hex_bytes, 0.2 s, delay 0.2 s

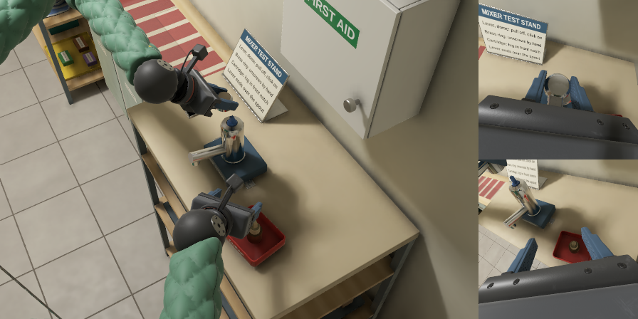R -16 910 596, 30 62 73, 93 1 -38, 79. L -40 876 853, 65 65 39, 51 0 -86, 40. Base. Camera 1090, -1 79 61, 100 1 0

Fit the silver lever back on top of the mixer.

8027FB7FE8008008004887F87FF8027EC8057FDB84800800803
